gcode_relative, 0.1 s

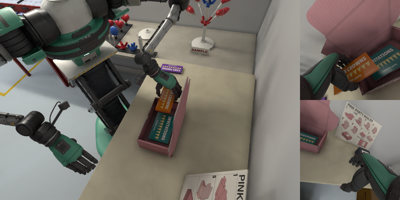R 412 -275 152, 0 13 -99, 99 15 2, 73, tips 15 3 124, 21 91 125, 4 91 125, -13 91 122, -28 93 108. L 413 153 108, 0 0 -100, -88 -47 0, 65, tips 15 -6 125, 21 -86 125, 4 -86 125, -13 -86 122, -27 -82 110. Base. Camera 792 -209 773, -51 34 -79, 67 73 -11

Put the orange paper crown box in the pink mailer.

T1 G91 G1 X0.0 Y0.0 Z0.0 A0.0 B0.0 C0.0 S72.9
T2 G91 G1 X11.4 Y-21.1 Z0.1 A0.0 B0.0 C0.0 S50.2
